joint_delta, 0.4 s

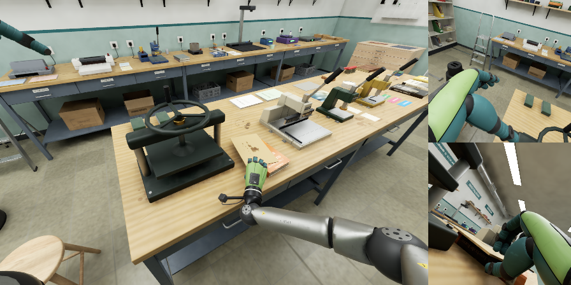R joints 65 9 -111 77 -40 -79 122, 663 49 54, 90 9 -43, 43 5 90, 17, tips 15 7 124, 20 38 112, 5 40 110, -10 39 106, -24 49 106. L joints 44 126 6 129 86 -94 128, 329 455 531, 73 8 -67, 2 -99 -10, 96, tips 15 12 123, 21 -106 124, 4 -106 125, -13 -107 122, -28 -104 102. Camera 131 29 583, 73 26 -63, 33 -94 0

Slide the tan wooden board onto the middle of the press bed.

R505468491414479523546501t500500500i500500500m500500499r500500499l502496497
